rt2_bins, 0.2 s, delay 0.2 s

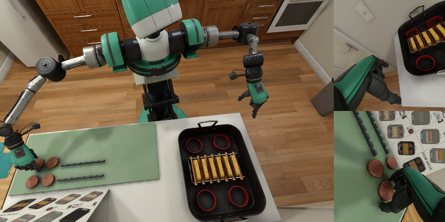R 415 -713 28, 9 -18 -98, 93 36 2, 45, tips 15 5 124, 15 87 125, 6 44 74, -10 40 66, -21 39 60. L 468 351 200, 0 0 -100, -98 -17 0, 63, tips 15 7 124, 15 -100 126, 6 -43 74, -10 -41 66, -21 -39 59. Base. Camera 763 -100 846, -50 11 -86, 25 97 -2

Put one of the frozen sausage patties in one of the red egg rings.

0 128 128 128 128 128 128 157 128 129 127 128 126 128 128 128 128 128 128 128 128 128 128 128 128 128 128 128 128 89 128 128 128 128 128 128 128 128 128 128 128 128 128 128 128 128 128 128
